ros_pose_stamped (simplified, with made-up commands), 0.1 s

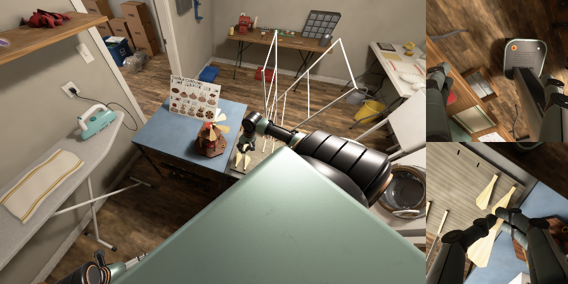R 338 -455 984, -5 -2 -100, 43 90 -4, 0, tips 0 -9 145, 12 6 145, -12 10 147. L 225 255 1012, 1 4 -100, -3 -100 -4, 126, tips 0 75 145, 12 -74 147, -12 -74 147. Base. Camera 108 -45 1684, 45 -35 -82, -61 -79 0
right_pose: {position: {x: 0.3380, y: -0.4554, z: 0.9839}, orientation: {x: -0.221, y: -0.975, z: 0.017, w: 0.020}}
right_gripper: {position: 0.0000}
right_thumb: {thumb_x: 0.0000, thumb_y: -0.0090, thumb_z: 0.1449}
right_index: {index_x: 0.0115, index_y: 0.0056, index_z: 0.1455}
right_middle: {middle_x: -0.0115, middle_y: 0.0101, middle_z: 0.1468}
left_pose: {position: {x: 0.2250, y: 0.2552, z: 1.0115}, orientation: {x: -1.000, y: 0.014, z: -0.002, w: 0.021}}
left_gripper: {position: 0.1261}
left_thumb: {thumb_x: 0.0000, thumb_y: 0.0751, thumb_z: 0.1454}
left_index: {index_x: 0.0115, index_y: -0.0741, index_z: 0.1465}
left_middle: {middle_x: -0.0115, middle_y: -0.0741, middle_z: 0.1465}
base: {forward: 0.0000, left: 0.0000, turn_left: 0.000}

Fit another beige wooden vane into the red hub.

right_pose: {position: {x: 0.3773, y: -0.4498, z: 1.0191}, orientation: {x: -0.214, y: -0.976, z: 0.022, w: 0.008}}
right_thumb: {thumb_x: 0.0000, thumb_y: -0.0020, thumb_z: 0.1419}
right_index: {index_x: 0.0115, index_y: 0.0046, index_z: 0.1454}
right_middle: {middle_x: -0.0115, middle_y: 0.0011, middle_z: 0.1429}
left_pose: {position: {x: 0.2250, y: 0.2552, z: 1.0115}, orientation: {x: -1.000, y: 0.014, z: -0.002, w: 0.020}}
